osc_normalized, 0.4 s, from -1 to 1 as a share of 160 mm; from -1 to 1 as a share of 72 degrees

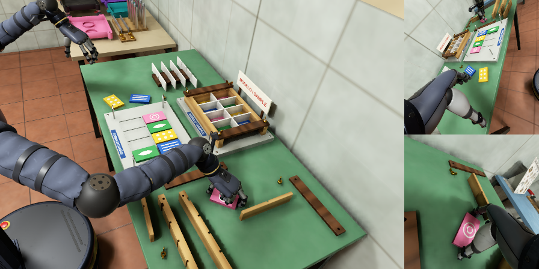R 622 -532 16, 0 0 -100, 55 -84 0, 96, tips 15 -9 124, 24 104 125, 7 103 125, -10 40 66, -22 39 59. L 460 270 173, 0 0 -100, -58 82 0, 96, tips 15 12 123, 21 -106 124, 4 -106 125, -13 -107 122, -28 -104 102. Base. Camera 181 -884 801, 48 55 -68, 80 -59 9

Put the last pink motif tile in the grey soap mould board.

[0.000, 0.000, 0.000, 0.000, 0.000, 0.000, -0.76, 0.000, 0.035, 0.003, 0.000, -0.036, 0.005, 0.000, -0.051, 0.000, 0.000, 0.000, 0.000, 0.000, 0.000, 0.000, 0.000, 0.000, 0.000, 0.000, 0.000, 0.000, -1.00, 0.000, 0.000, 0.000, 0.000, 0.000, 0.000, 0.000, 0.000, 0.000, 0.000, 0.000, 0.000, 0.000, 0.000, 0.000, 0.000, 0.000, 0.000]
